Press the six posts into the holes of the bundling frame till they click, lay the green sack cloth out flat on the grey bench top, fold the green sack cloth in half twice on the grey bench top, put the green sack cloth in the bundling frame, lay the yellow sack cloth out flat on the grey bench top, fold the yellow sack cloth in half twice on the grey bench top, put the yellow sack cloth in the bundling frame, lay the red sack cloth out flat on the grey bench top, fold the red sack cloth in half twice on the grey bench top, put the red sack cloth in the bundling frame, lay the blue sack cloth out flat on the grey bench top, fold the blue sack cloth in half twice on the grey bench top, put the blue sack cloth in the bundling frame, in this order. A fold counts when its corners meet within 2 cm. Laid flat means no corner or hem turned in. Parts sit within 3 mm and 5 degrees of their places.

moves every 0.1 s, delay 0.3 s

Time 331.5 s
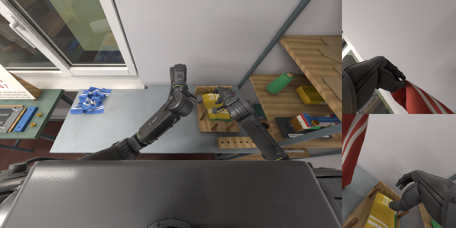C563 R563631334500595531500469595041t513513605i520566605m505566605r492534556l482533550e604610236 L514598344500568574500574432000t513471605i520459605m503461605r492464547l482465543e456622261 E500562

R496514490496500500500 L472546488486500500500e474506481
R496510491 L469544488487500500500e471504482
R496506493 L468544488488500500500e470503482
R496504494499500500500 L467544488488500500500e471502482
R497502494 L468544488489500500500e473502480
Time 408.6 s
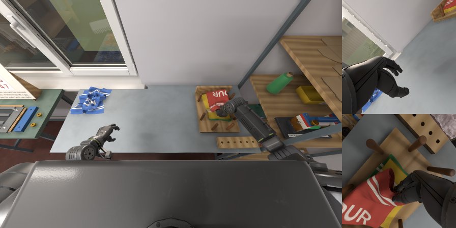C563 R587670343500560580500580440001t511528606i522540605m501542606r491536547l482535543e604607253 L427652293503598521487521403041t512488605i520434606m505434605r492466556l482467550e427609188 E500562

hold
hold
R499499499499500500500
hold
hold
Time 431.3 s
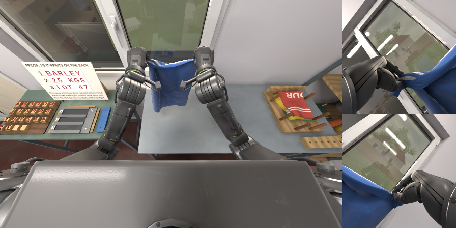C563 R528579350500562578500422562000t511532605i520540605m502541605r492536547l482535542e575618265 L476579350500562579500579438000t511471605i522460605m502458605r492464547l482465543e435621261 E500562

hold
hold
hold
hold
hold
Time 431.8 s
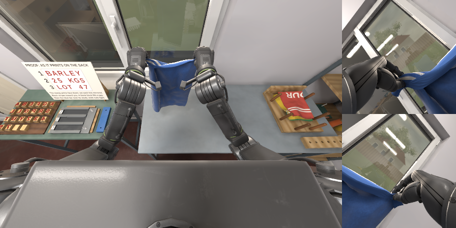C563 R528579350500562578500422562000t511532605i520540605m502541605r492536547l482535542e575618265 L476579350500562579500579438000t511471605i522460605m502458605r492464547l482465543e435621261 E500562

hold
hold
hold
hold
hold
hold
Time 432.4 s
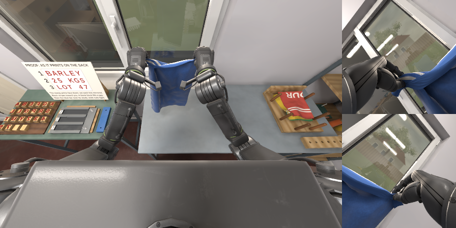C563 R528579350500562578500422562000t511532605i520540605m502541605r492536547l482535542e575618265 L476579350500562579500579438000t511471605i522460605m502458605r492464547l482465543e435621261 E500562

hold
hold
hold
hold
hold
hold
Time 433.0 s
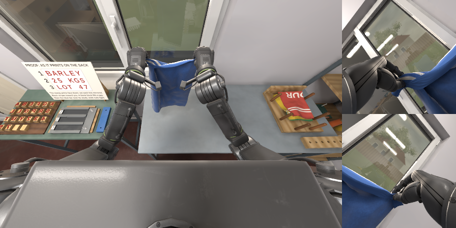C563 R528579350500562578500422562000t511532605i520540605m502541605r492536547l482535542e575618265 L476579350500562579500579438000t511471605i522460605m502458605r492464547l482465543e435621261 E500562

B500498500
B500493500
B500486500
B500478500
B500470500
B500464501
B500458501
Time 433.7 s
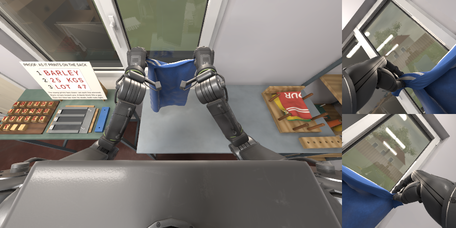C563 R529579350500562578499422562000t511532605i520540605m502541605r492536547l482535542e577618265 L476579350500562579501579438000t511471605i522460605m502458605r492464547l482465543e437621261 E500562

B500452500
B500446500
B500442501
B500438501
B501435500
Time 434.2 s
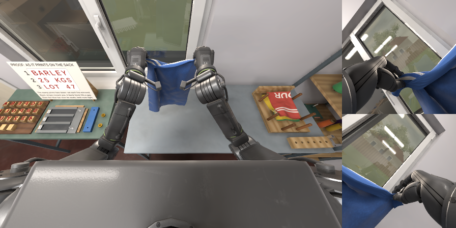C563 R529579350500562578499422562000t511532605i520540605m502541605r492536547l482535542e576618265 L476579350500562579501579438000t511471605i522460605m502458605r492464547l482465543e436621261 E500562

B501432500
B500430501
B500429501
B500430501
B500431501
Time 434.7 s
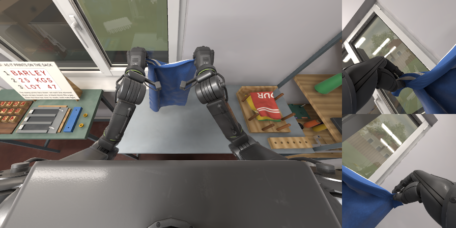C563 R528579350500562578500422562000t511532605i520540605m502541605r492536547l482535542e576618265 L476579350500562579501579438000t511471605i522460605m502458605r492464547l482465543e435621261 E500562

B500432501
B500434500
B500437500
B500441500
B500445501
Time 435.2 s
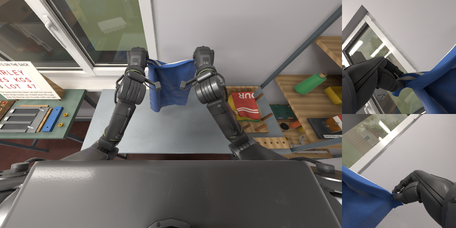C563 R528579350499562578500422562000t511532605i520540605m502541605r492536547l482535542e575618265 L476579350500562579500579438000t511471605i522460605m502458605r492464547l482465543e435621261 E500562

B500450501
B500456501
B500462500
B500469500
B501476500
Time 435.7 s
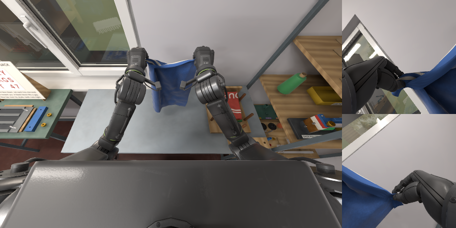C563 R528579350499562578500422562000t511532605i520540605m502541605r492536547l482535542e574618265 L476579350500562579500579438000t511471605i522460605m502458605r492464547l482465543e434621261 E500562

B500483500
B500491500
hold
hold
hold
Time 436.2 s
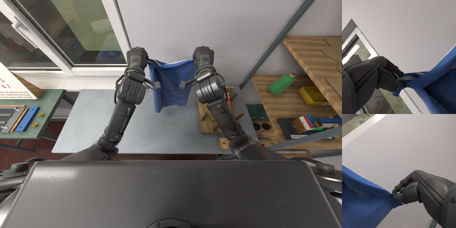C563 R528579350499562578500422562000t511532605i520540605m502541605r492536547l482535542e574618265 L475579349500562579500579438000t511471605i522460605m502458605r492464547l482465543e434620261 E500562

hold
hold
hold
hold
R501502512 L500502512
